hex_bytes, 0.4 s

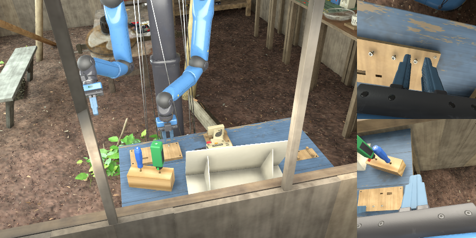R -406 739 1177, 18 72 -67, -97 0 -25, 0. L -117 980 1275, -1 100 0, 98 1 19, 23. Base. Camera 1854, -4 56 83, 100 7 0

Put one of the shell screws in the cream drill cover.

800800800800800800FFF7FA7FD8E5800800800C01800800800
